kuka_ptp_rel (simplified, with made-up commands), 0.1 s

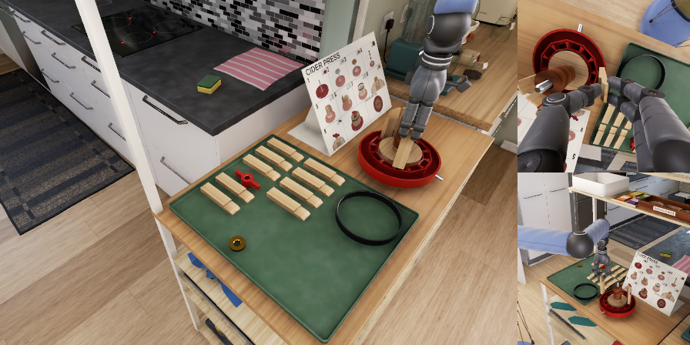R joints 101 59 -110 112 -79 2 22, 674 -406 219, -2 -1 -100, -49 87 0, 5, tips 0 -14 176, 15 14 178, -15 13 178. Torso joints 899. Base. Camera 296 295 736, 61 -38 -69, -53 -85 -1

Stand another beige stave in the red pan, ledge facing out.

PTP_REL {A1 2.79, A2 -1.80, A3 -3.84, A4 -2.45, A5 1.86, A6 1.91, A7 -9.21}
GRIP(0.0)
SET_torso({t1 -2.8})
